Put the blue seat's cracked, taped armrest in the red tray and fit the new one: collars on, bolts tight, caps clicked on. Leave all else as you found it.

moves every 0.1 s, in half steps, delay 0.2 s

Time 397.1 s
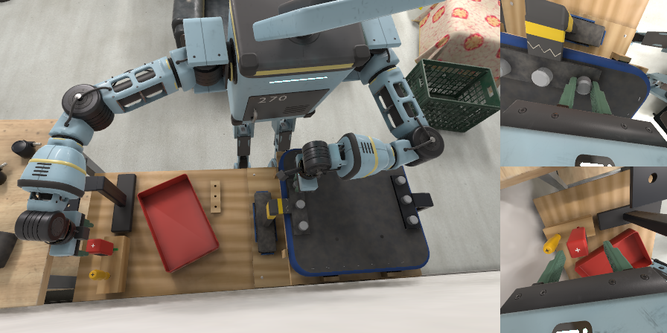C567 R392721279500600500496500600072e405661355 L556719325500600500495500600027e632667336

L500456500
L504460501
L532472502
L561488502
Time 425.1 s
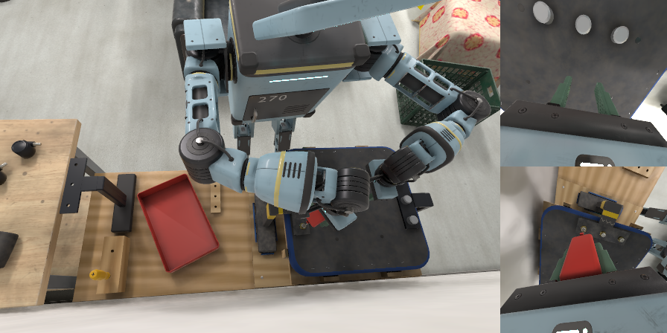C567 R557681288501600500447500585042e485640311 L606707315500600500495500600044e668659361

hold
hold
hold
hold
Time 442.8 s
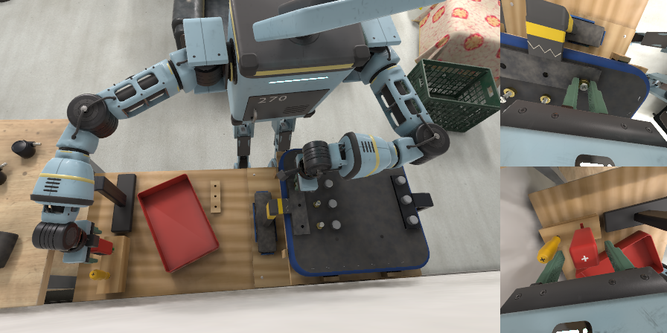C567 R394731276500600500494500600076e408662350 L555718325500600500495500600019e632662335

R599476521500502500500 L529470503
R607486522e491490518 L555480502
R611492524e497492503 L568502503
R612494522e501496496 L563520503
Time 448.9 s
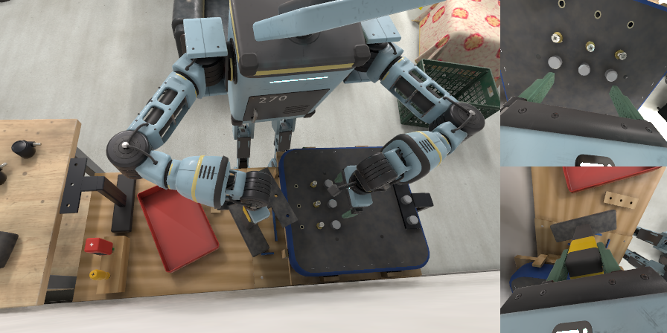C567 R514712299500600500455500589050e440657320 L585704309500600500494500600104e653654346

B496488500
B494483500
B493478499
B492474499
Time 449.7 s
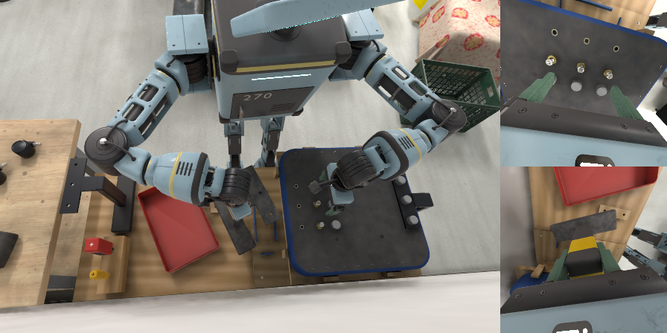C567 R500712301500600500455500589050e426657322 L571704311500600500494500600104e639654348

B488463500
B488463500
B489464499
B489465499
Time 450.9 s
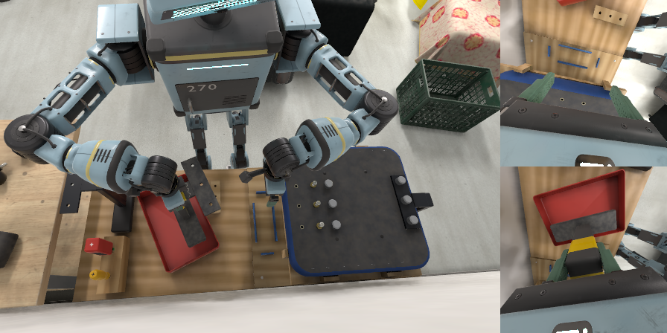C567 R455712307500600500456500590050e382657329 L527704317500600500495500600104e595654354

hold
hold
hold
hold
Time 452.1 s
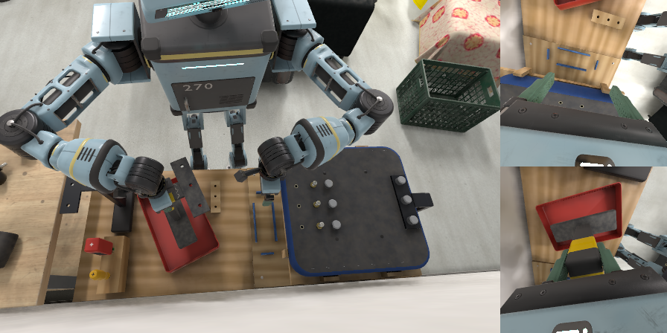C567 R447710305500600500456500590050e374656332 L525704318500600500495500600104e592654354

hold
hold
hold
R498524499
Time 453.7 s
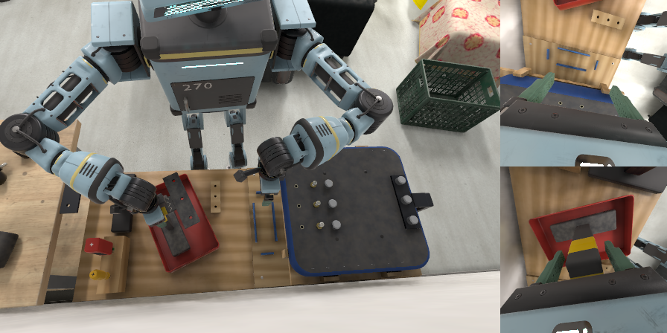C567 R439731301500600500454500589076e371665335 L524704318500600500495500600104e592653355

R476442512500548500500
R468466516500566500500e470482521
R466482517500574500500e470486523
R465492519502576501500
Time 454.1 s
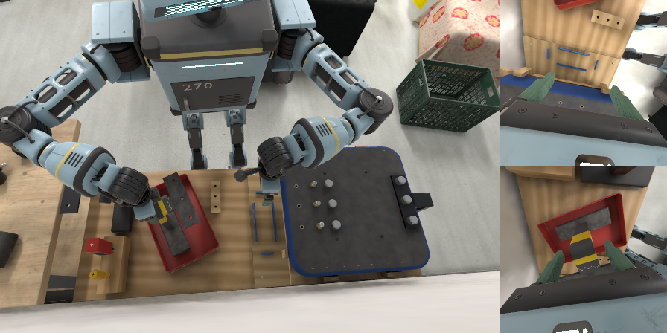C567 R437717302500600500471500596076e368660337 L525704318500600500495500600104e592653355

R466494517502574501500
R465496519500576500500
R465496519500576500500
R466496517502576501500
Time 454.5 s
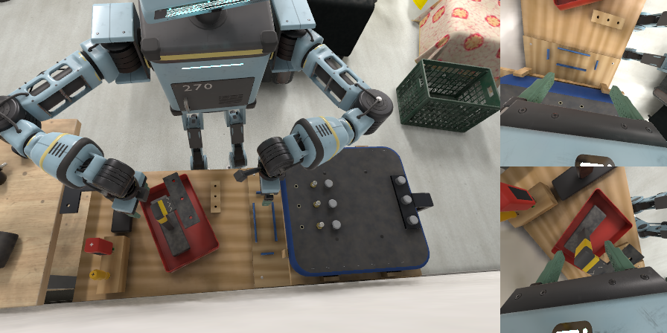C567 R429714306500600500526500597076e361658342 L524704318500600500495500600104e592654354

R466498517502576501500
R465496519499576502500e475492531
R465496519499574502500e474490533
R466496517500576500500
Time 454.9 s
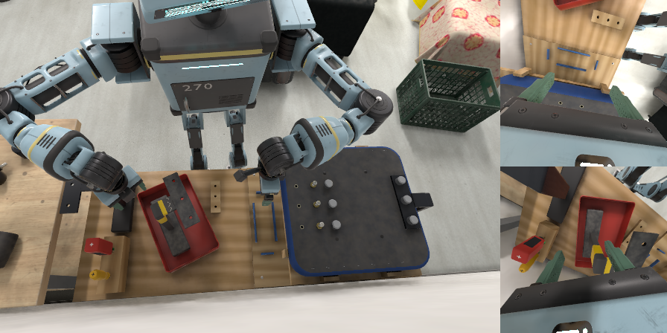C567 R422713310500600500574500567076e355658349 L524704318500600500495500600104e592654354

R465498519503576499500
R465496519500574500500
R466496517500576500500
R466496517500576500500
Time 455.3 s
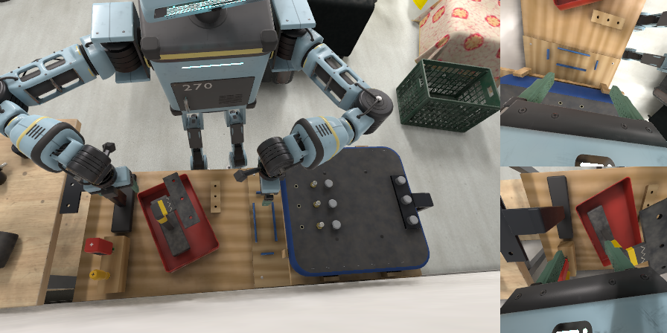C567 R414713314500600500599500516076e350657356 L524704318500600500495500600104e592654354

R465496519502576501500
R465496519502576501500
R466496517500576500500
R466496517500574500500
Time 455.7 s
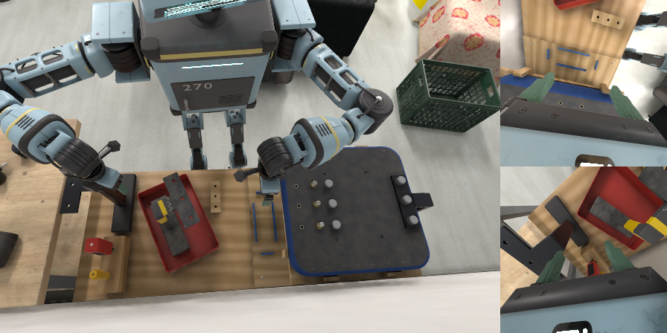C567 R406712318500600500592500460076e345657364 L524704318500600500495500600104e592654354

R465496519500574500500
R467498519500576500500
R467502517500574500500
R468520516502568501500
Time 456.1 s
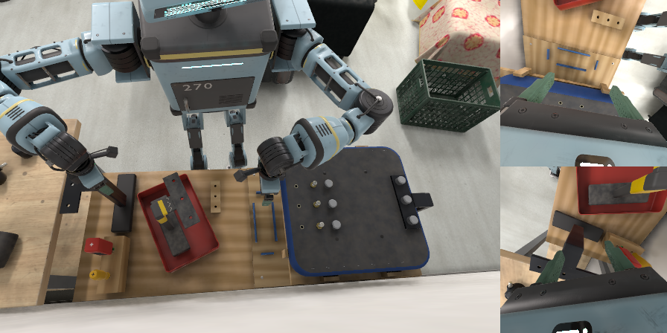C567 R399711322500600500556500417076e341657373 L524704318500600500495500600104e592654354

R473536513502558501500
R484528509500534500500
R495508502500512500500
R500500500
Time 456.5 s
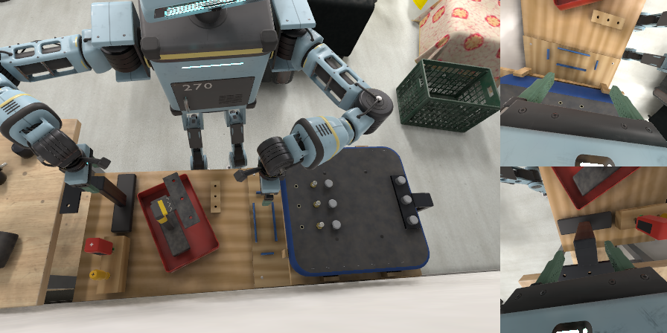C567 R392715325500600500508500400076e339657380 L524704318500600500495500600104e592654354

hold
R501504498
R502522494499496502500
R505542493499492502500
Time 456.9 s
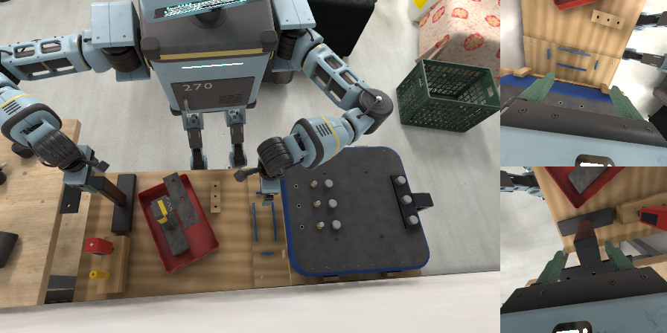C567 R391716326500600500503500400076e338657381 L525704318500600500495500600104e592654354

R504552495500494500500
R501552496
R500552500
R499548502498500499460
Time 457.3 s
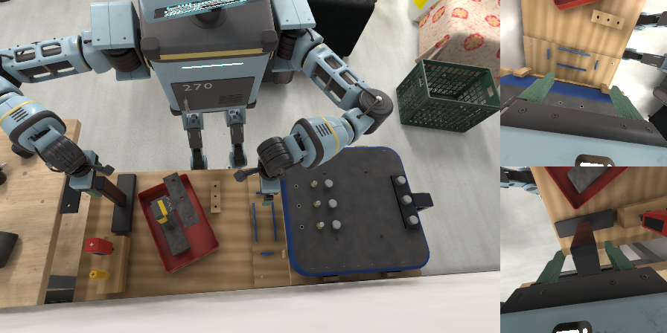C567 R392724324499600500507500400076e339658379 L524704318500600500495500600104e592654354

R500528500498500499460
R500508500500500500460
R500500500500500500460
R500500500500500500490
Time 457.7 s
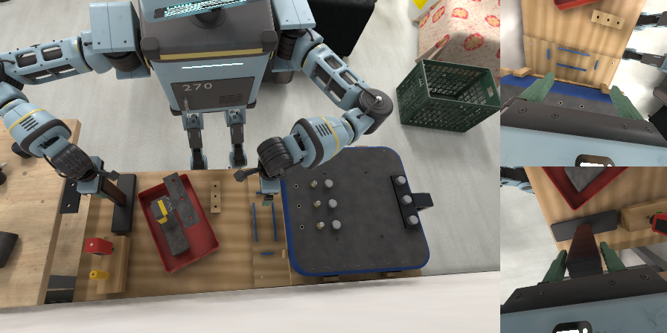C567 R392733324500600500507500400053e339660378 L524704318500600500495500600104e592654354

R500500500500500500490
R500494500500500500490
R500462500
R501422498
R503396497498498499500
R507388498497496501500
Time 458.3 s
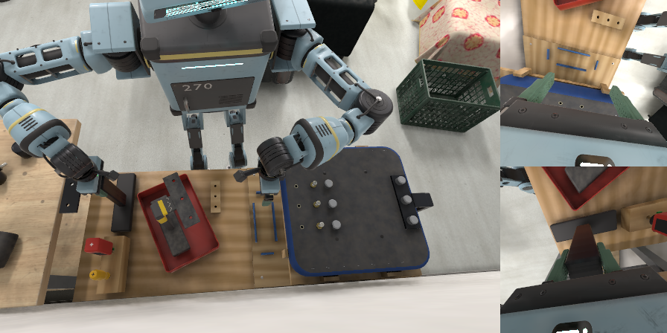C567 R392731325500600501507501400050e339659378 L524704318500600500495500600104e592654354

R509388499497492501500
R512390496498486499500
R517394496498482499500e505480476
R521394495497478501500e510476469
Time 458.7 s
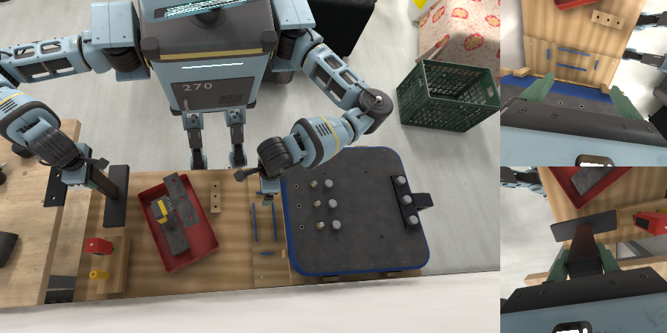C567 R393708324500600501510501400050e339656378 L524704318500600500495500600104e592653354

R526388495497474501500
R530390495496472499500
R534400494496468499500
R540402492498460499500
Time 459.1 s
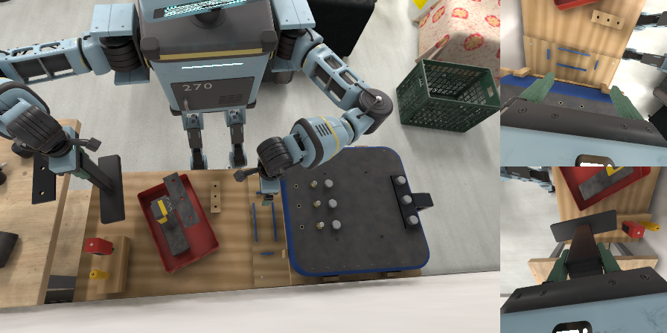C567 R397685324499600501526501403050e342652371 L524703318500600500495500600104e592653355

R551416490498450499500e536464441
R560436489498440499500e537458448
R564460490497436501500e538452457
R566478491497436501500e535454466
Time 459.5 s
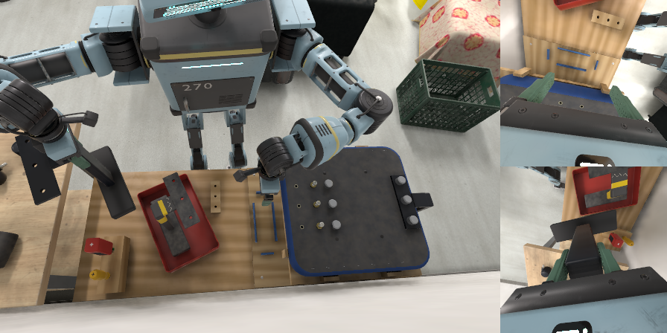C567 R406665322500600501553501415050e348645359 L524704318500600500495500600104e592654354

R564492490500436500500e535456471
R564498490500434500500e535464471
R562512490500436500500e537482465
R557522492500444500500
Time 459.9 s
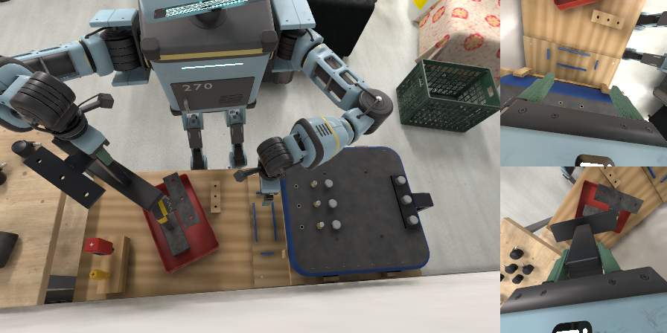C567 R420660320500600500587500451050e356635351 L524704318500600500495500600104e592653354

R536514497500466500500
R511502500
R500496500
hold
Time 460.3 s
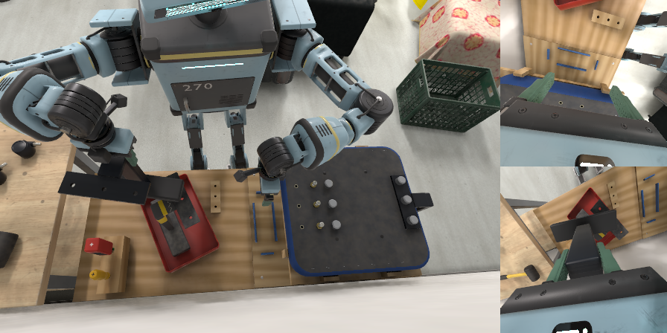C567 R431664318500600500599500489050e363634345 L525704318500600500495500600104e592654354

hold
B501503500
B502507500
B504512500
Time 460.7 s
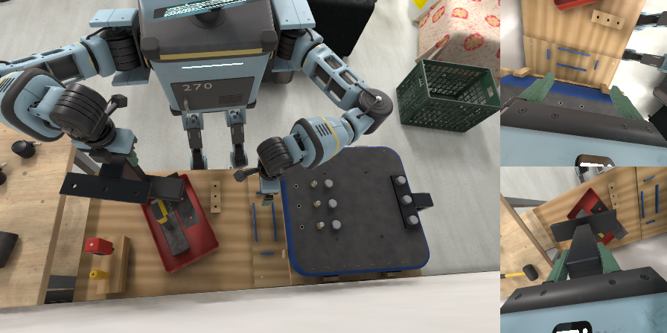C567 R431664318500600500599500489050e363634344 L524704318500600500495500600104e592654354

B505517500
B506522500
B507525500
B509529500
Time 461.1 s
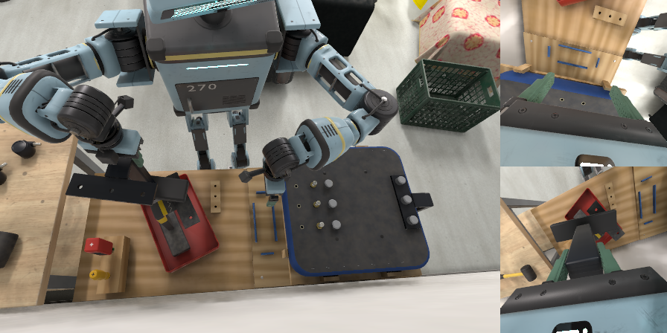C567 R436664318500600500599500489050e368634344 L529704317500600500495500600104e597654354

B510532500
B510534499
B510535499
B511536500
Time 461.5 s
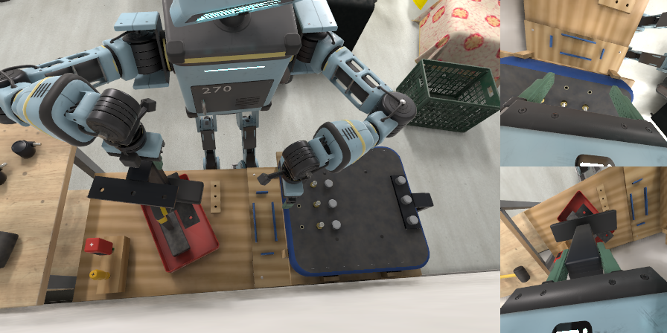C567 R449664316500600500599500489050e381634342 L542704315500600500495500600104e610654352

B511537500
B511537500
B511536500
B510534500
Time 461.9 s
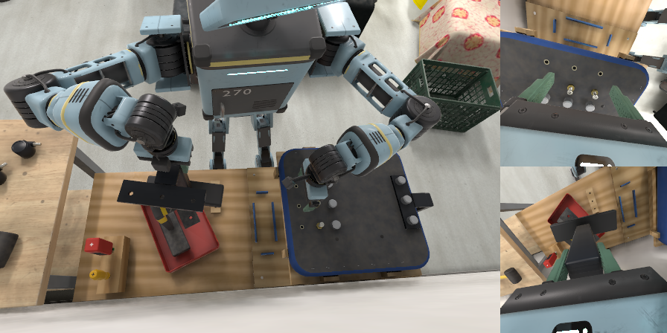C567 R465664314500600500599500488050e397634340 L558704313500600500495500600104e626654350

B509531500
B508528500
B508525499
B507521499
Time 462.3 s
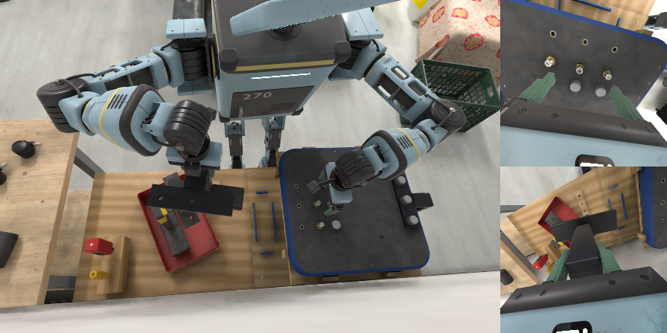C567 R481664312500600500599500488050e413634338 L574704311500600500495500600104e641654348

B505516500
B503512500
B502507500
hold
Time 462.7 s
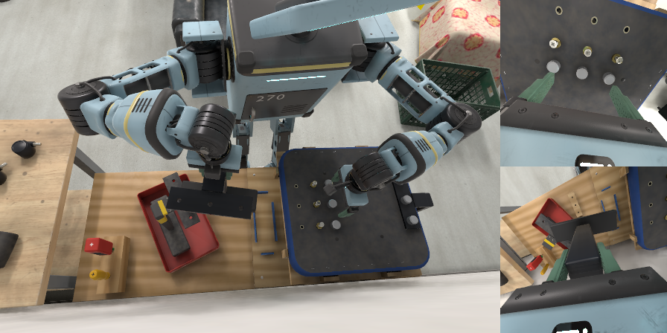C567 R491664310500600500599500488050e422634337 L584704309500600500495500600104e651654346

hold
hold
hold
hold
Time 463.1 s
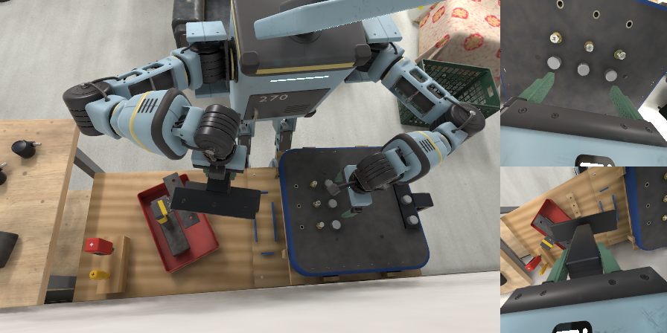C567 R492664310500600500599500488050e424634336 L585704309500600500495500600104e653654346

R518480498500478500500
R534466494500454500500e531474482
R548474493498442499500e538468480
R550490494498436499500e534482479
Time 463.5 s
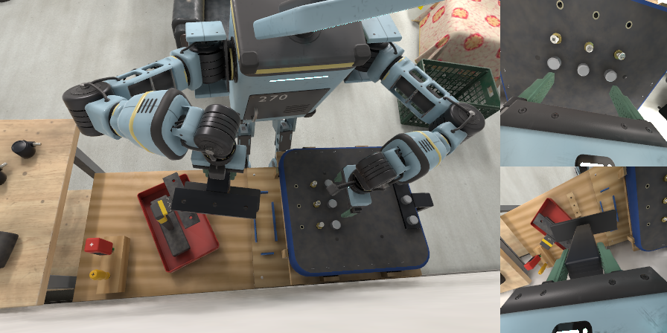C567 R493663310500600501600500495050e425633336 L585704309500600500495500600104e653654346

R550500494500434500500e539494472
R550500492500434500500e543494472
R552498492500434500500e540484479
R552500494498434499500e540486481
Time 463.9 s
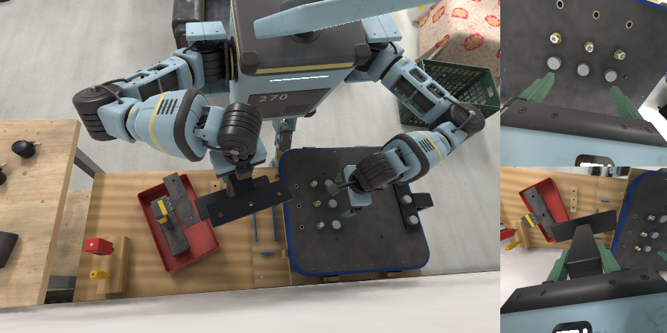C567 R503661308500600500591500541050e434629330 L585704309500600500495500600104e653654346

R550510494500434500500e541498477
R548520493500434500500e540510475
R543550493501444498500e531526476
R536582495501452498500e523544475
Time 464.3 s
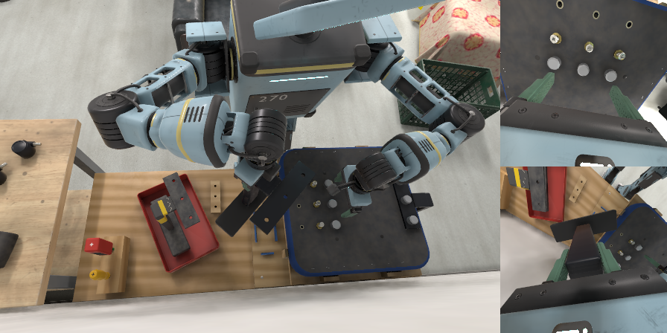C567 R515662307499600500560500580050e443628325 L585704309500600500495500600104e653654346

R527598498500462500500e515550478
R522600498502470501500e512550481
R520598499502474501500e513550484
R520600499502474501500e515550484
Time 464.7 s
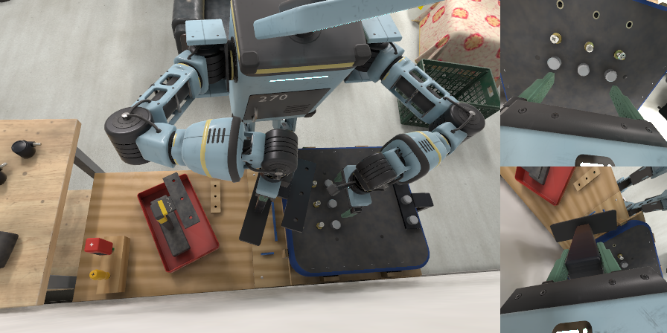C567 R523679305500600499526501597050e448636320 L585704309500600500495500600104e653654346

R520600499500474500500e516560487
R518600498502476501500
R515596499502482501500
R511588500502488501500
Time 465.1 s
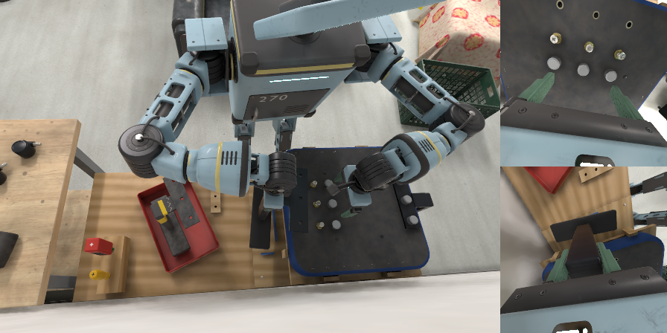C567 R527702304500600499506501600050e451648316 L585704309500600500495500600104e653654346

R506550502500492500500
R502512501
hold
hold
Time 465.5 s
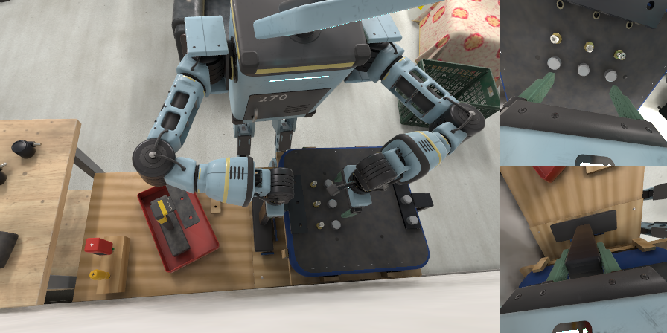C567 R530720304500600499495501600050e454659315 L585704309500600500495500600104e653653346

R514508503503500499500
R526520506
R522526504501500498500
R511526500
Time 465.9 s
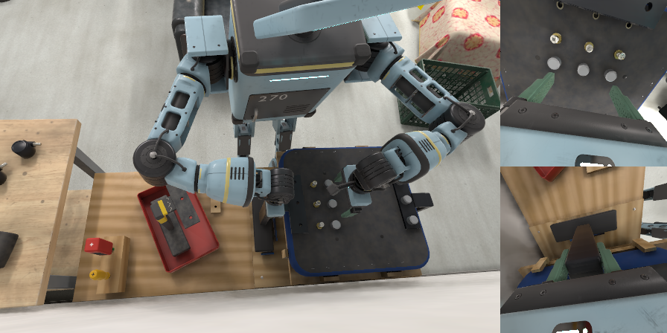C567 R531721304500600500495500600050e455659315 L585704309500600500495500600104e653653346

R502528501
R499526502e504508500
R501514503
hold
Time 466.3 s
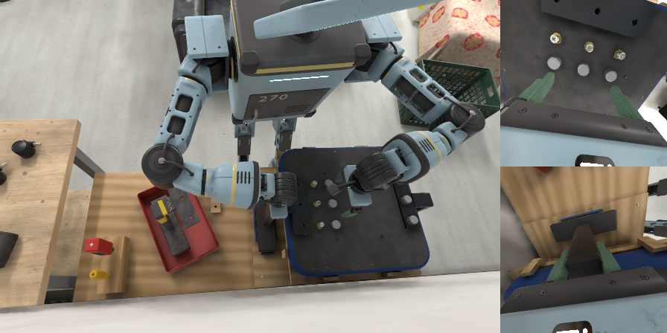C567 R534728305500600500495500600050e458663315 L585704309500600500495500600104e653653346

hold
hold
R500500500503500499526
hold
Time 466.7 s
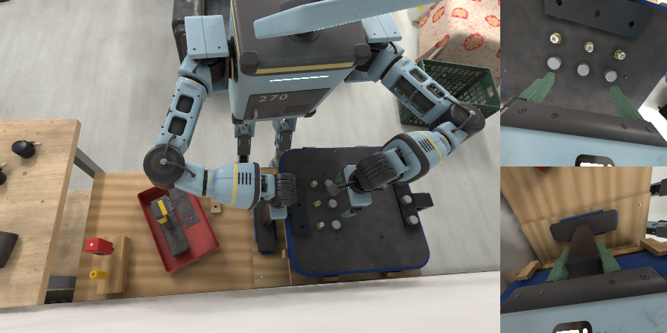C567 R534730305500600500495500600050e458664314 L585704309500600500495500600104e653653346

hold
R497502501500500500500
hold
R500500500
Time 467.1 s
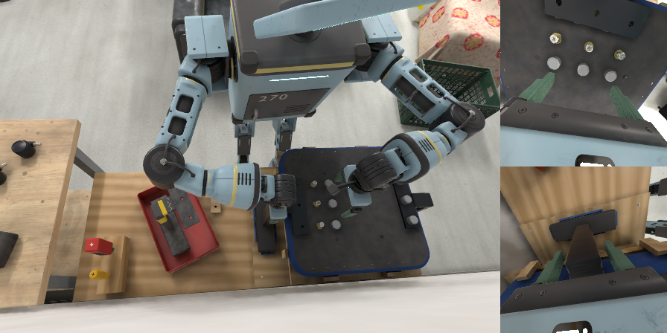C567 R534730305500600500495500600076e458664314 L585704309500600500495500600104e653653346

hold
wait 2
R500462500500500500496
R496426499
R481418495
